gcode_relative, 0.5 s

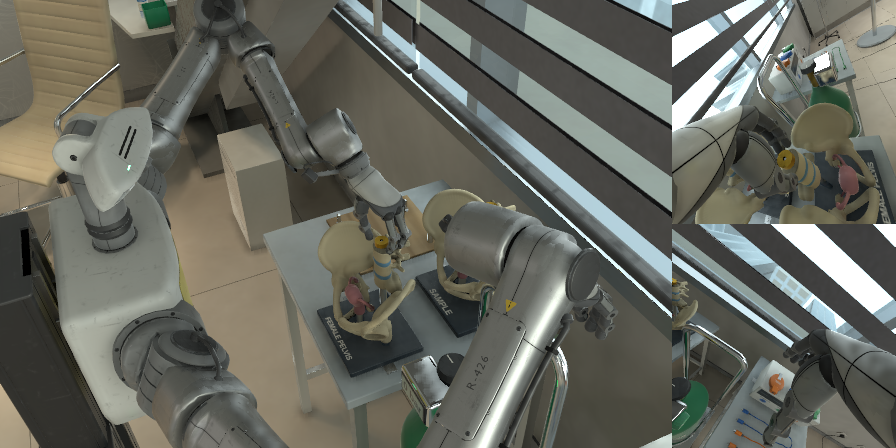R 530 -418 464, 0 0 -100, 100 0 0, 104, tips 9 -10 133, 25 112 135, 7 113 135, -11 113 131. L 518 61 248, 2 0 -100, -51 86 -1, 40, tips 14 -23 134, 26 -79 135, 7 -79 135, -11 -43 70. Base. Camera 120 -849 1117, 25 73 -64, 93 -37 -7

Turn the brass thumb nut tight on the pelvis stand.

T2 G91 G1 X-0.6 Y-0.5 Z45.9 A0.0 B0.0 C0.0 S39.8
T2 M100 (ring) 0.0 0.4 1.2
